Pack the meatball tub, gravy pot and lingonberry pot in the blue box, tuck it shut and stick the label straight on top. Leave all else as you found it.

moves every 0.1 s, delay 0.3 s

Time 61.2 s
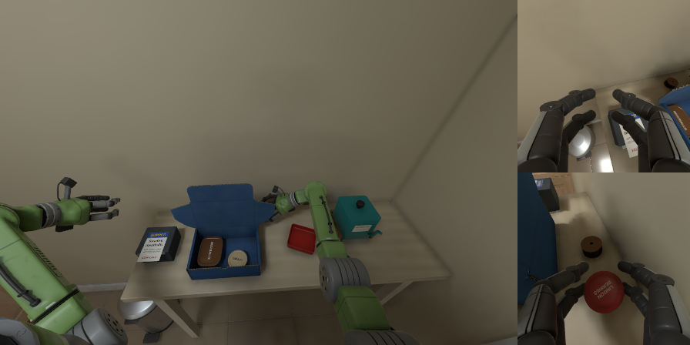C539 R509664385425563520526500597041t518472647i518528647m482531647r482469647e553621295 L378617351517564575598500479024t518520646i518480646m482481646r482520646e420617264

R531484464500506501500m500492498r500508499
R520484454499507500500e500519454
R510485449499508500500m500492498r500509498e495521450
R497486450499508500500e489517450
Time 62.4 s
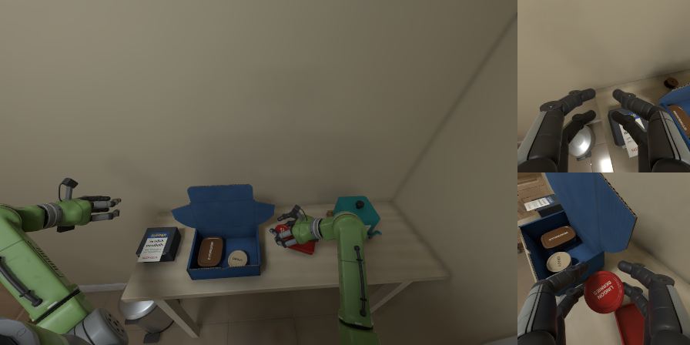C539 R512648348437564545558500581041t518472647i518528647m482531647r482469647e549635247 L378618351516564575598500479024t518520646i518480646m482481646r482520646e420617265

R475497497500518501500r500512497
R478498498500519500500
R480498499501519500500m500487497
R480498499501518500500r500513497
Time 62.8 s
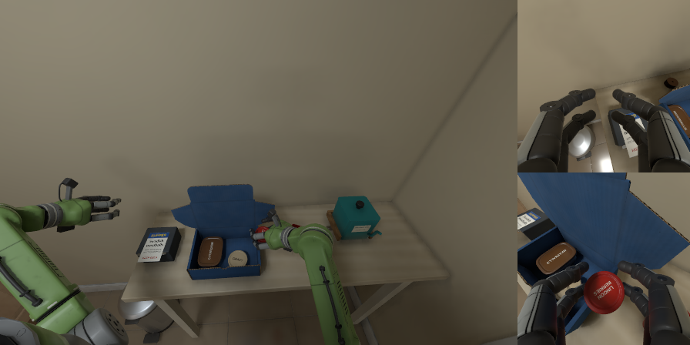C539 R498646347451564560578500563041t518472647i518528647m482530647r482470646e548636241 L378618351516564575598500479024t518520646i518480646m482481646r482520646e420617265

R480498499500518500500
R481498499500519500500m500486497
R481498499501519501500r500514497
R482498499501517501500
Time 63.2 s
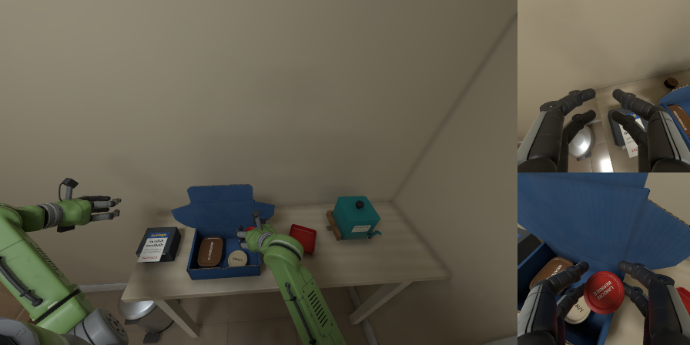C539 R489645347470563571592500540041t518472647i518528647m482530647r482470646e546635243 L378618351516564575598500479024t518520646i518480646m482481646r482520646e420618265

R485498499500514500500m500485497
R490498499500510500500r500515497
R494498499500506500500
R498499499500503500500m500485497
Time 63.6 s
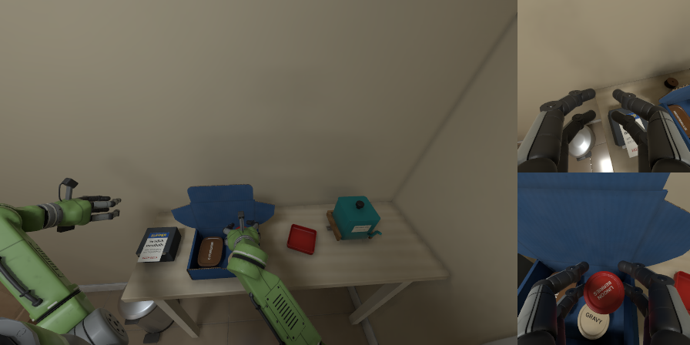C539 R481645347489563577599500514041t518472647i518528647m482530647r482470646e538634249 L378618351516564575598500479024t518520646i518480646m482481646r482520646e420618265

Rm500484497r500516497
hold
hold
Rm500483496
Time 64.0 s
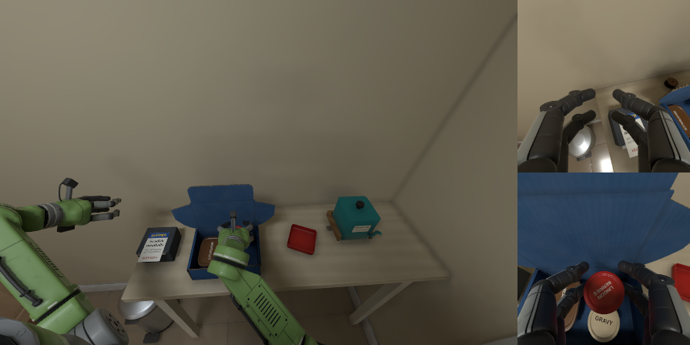C539 R479645347496563578600500506041t518472647i518528647m482530647r482470647e536633251 L378618351516564575598500479024t518520646i518480646m482481646r482520646e421618265

Rr500517496
R501500499
hold
R502500499m500482496r500518496
Rm500482495
Rr500518495
hold
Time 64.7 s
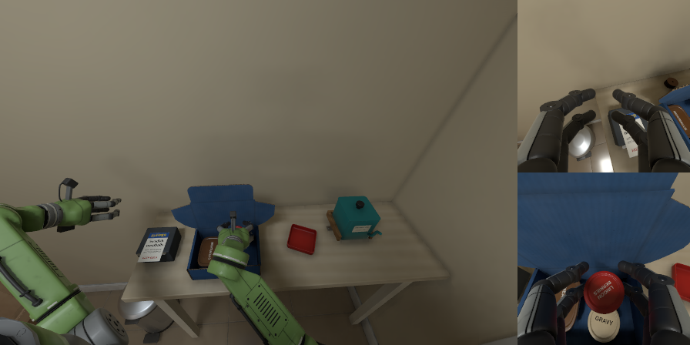C539 R479645347495563578600500506041t518472647i518528647m482530647r482470647e536633250 L378618351516564575598500479024t518520646i518480646m482481646r482520646e420618265

R500502501m500481495
R500507504r500519495
R501516508
R501526514
R500534515m500480494
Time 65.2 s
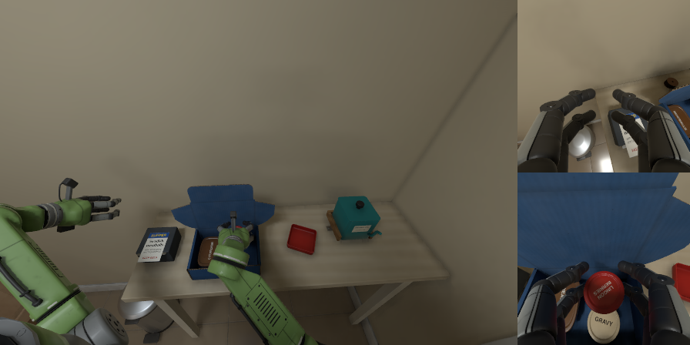C539 R479647349495563578600500506041t518472647i518528647m482530647r482470647e535634251 L378618351516564575598500479024t518520646i518480646m482481646r482520646e420618265

R500539511r500520494
R501537505
R501532501500499501500
R501524499m500480494
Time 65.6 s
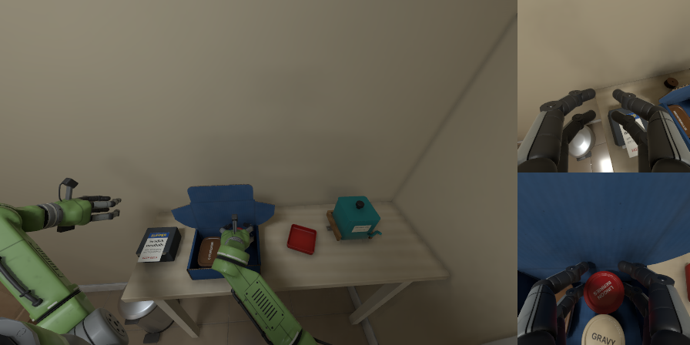C539 R479660354496563577600499506041t518472647i518528647m482530647r482470647e535636252 L378618351516564575598500479024t518520646i518480646m482481646r482520646e420617265

R501517499
R501510499m500479494r500521494
hold
hold
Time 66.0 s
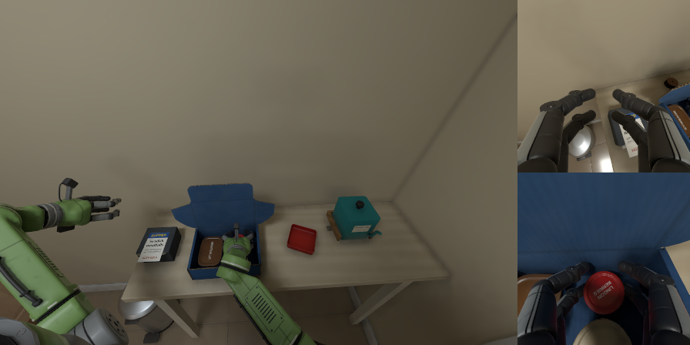C539 R478672355495563577600500507041t518472647i518528647m482530647r482470647e536638252 L378618351516564575598500479024t518520646i518480646m482481646r482520646e420618265

hold
Rt500494500i500506500m500484495r500516495
Rt500489500i500511500m500491496r500509496
Rt500488500i500512500m500495497r500505497
Rm500497498r500503498
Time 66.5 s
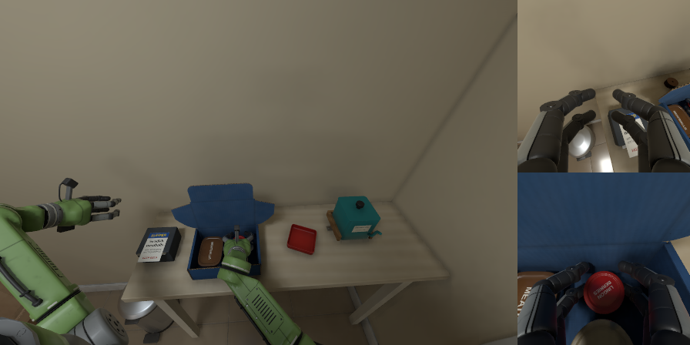C539 R479673355495563577600500507043t518470647i518530647m482530647r482470647e536639251 L378618351516564575598500479024t518520646i518480646m482481646r482520646e420618265

Rm500499499r500501499
Ri500502500m500501500r500499500
Rm500503500r500497500
Rm500504500r500495500
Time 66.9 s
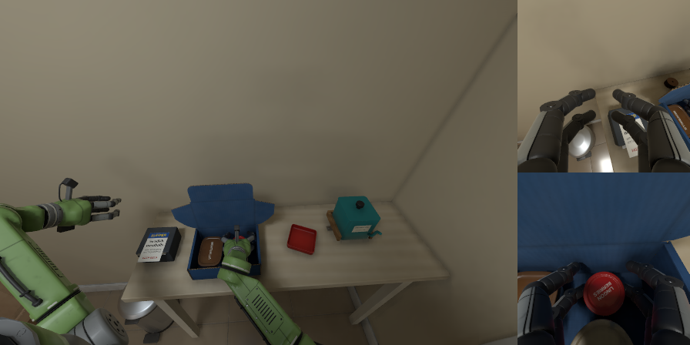C539 R479673355495563577600500507066t518459647i518541647m482532645r482469645e536639251 L378618351516564575598500479024t518520646i518480646m482481646r482520646e420618265

Rm500506501r500493501
Rm500507501r500493501
Rm500506501r500494501
hold
R501497499
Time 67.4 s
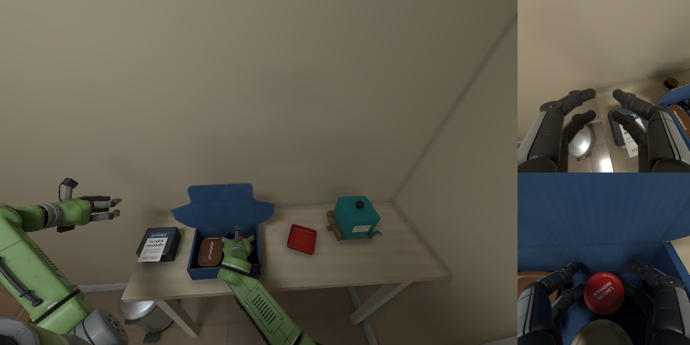C539 R479673355495563577600500507067t518458647i518541647m482537646r482463646e536639251 L378618351516564575598500479024t518520646i518480646m482481646r482520646e420618265

R501491499
R501484498m500501500
R501478497
R501469494
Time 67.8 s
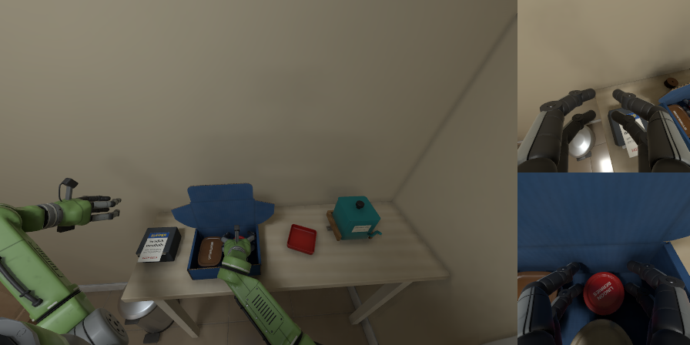C539 R479672355495563577600500507067t518458647i518542647m482541646r482459646e536638251 L378618351516564575598500479024t518520646i518480646m482481646r482520646e420618265

R502461489
R505457484500496500500
R510457480500491500500
R514463480500487500500
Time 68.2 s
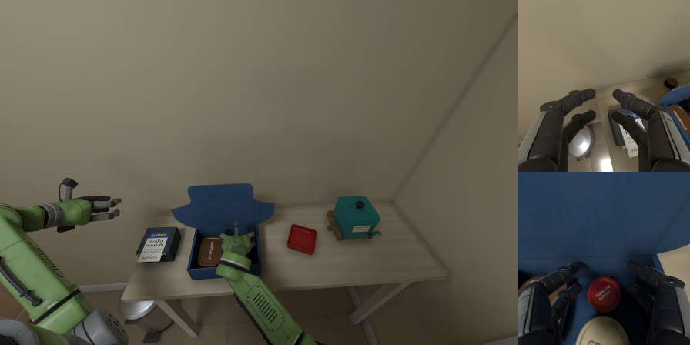C539 R479661353494563577600500507067t518458647i518542647m482542646r482458646e536636251 L378618351516564575598500479024t518520646i518480646m482481646r482520646e420618265

R515472482500486500500
R513481487500489499500
R508487491500493499500
R504493495500496500500
